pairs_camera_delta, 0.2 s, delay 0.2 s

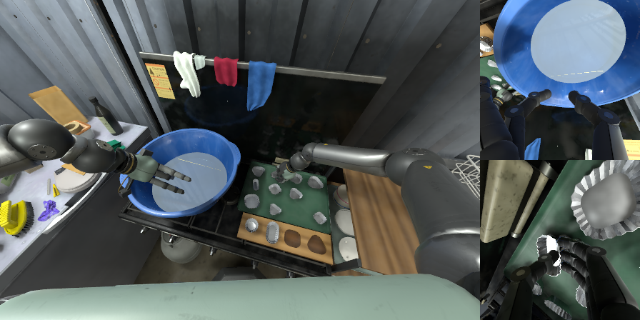R 224 90 908, -16 37 91, 46 85 -26, 0, tips 0 -10 145, 23 6 147, 0 6 146, -23 7 146. L -266 44 577, 26 23 94, -84 -42 34, 27, tips 0 23 145, 23 -102 129, 0 -21 146, -23 -103 129. Base. Head -2 50. Camera 1478, 0 -64 -77

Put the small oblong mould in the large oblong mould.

R: position x=+0 y=-22 z=-32 thumb thumb_x=+0 thumb_y=+13 thumb_z=-7 index index_x=+0 index_y=-5 index_z=-3 middle middle_x=+0 middle_y=-5 middle_z=-3 ring ring_x=+0 ring_y=-4 ring_z=-2 | L: position x=+0 y=+0 z=+0 grip=+1 index index_x=+0 index_y=+0 index_z=+0 middle middle_x=+0 middle_y=+0 middle_z=+0 ring ring_x=+0 ring_y=+0 ring_z=+0 | base forward=+0 left=+0 turn_left=+0.0
